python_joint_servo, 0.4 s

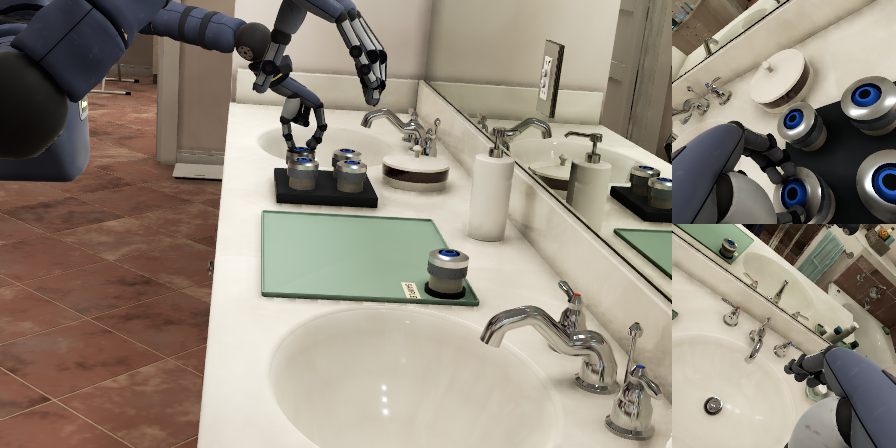R joints 85 88 -39 119 -92 103 -141, 389 -421 335, 0 0 -100, 98 -20 0, 96, tips 15 -12 123, 21 106 124, 4 106 125, -13 107 122, -28 104 102. L joints 97 80 -104 113 56 -62 61, 521 408 89, 1 0 -100, -96 -29 -1, 28, tips 15 -26 124, 24 -69 125, 6 -69 124, -10 -40 60, -21 -40 54. Torso joints 710. Base. Camera 202 -1426 497, 20 93 -29, 98 -19 8
right.servo_j([1.478, 1.533, -0.676, 2.081, -1.613, 1.792, -2.460])
right.gripper.move(0.096)
right.move_thumb(0.015, -0.012, 0.123)
right.move_index(0.021, 0.106, 0.124)
right.move_middle(0.004, 0.106, 0.125)
right.move_ring(-0.013, 0.107, 0.122)
right.move_little(-0.028, 0.104, 0.102)
left.servo_j([1.689, 1.388, -1.808, 1.976, 0.977, -1.074, 1.065])
left.gripper.move(0.028)
left.move_thumb(0.015, -0.026, 0.124)
left.move_index(0.024, -0.069, 0.125)
left.move_middle(0.006, -0.069, 0.124)
left.move_ring(-0.010, -0.040, 0.060)
left.move_little(-0.021, -0.040, 0.054)
torso.move(0.710)
base.move(0.000, 0.000, 0.000)

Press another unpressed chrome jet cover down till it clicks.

right.servo_j([1.477, 1.531, -0.677, 2.080, -1.616, 1.791, -2.460])
left.servo_j([1.740, 1.297, -1.831, 1.862, 1.051, -1.064, 1.007])
left.gripper.move(0.032)
left.move_thumb(0.015, -0.024, 0.124)
left.move_index(0.024, -0.071, 0.125)
left.move_middle(0.007, -0.071, 0.125)
left.move_ring(-0.009, -0.040, 0.066)
left.move_little(-0.021, -0.040, 0.059)
